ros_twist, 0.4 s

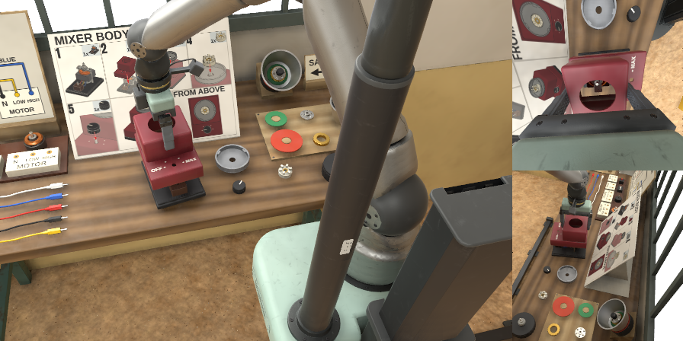R 417 346 156, 0 0 -100, -99 -15 0, 99. Camera -381 353 884, 64 -18 -74, -24 -97 3

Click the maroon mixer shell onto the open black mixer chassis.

twist: {linear: {x: 0.002, y: -0.003, z: -0.105}, angular: {x: 0.00, y: 0.00, z: 0.00}}
gripper: {position: 0.089}
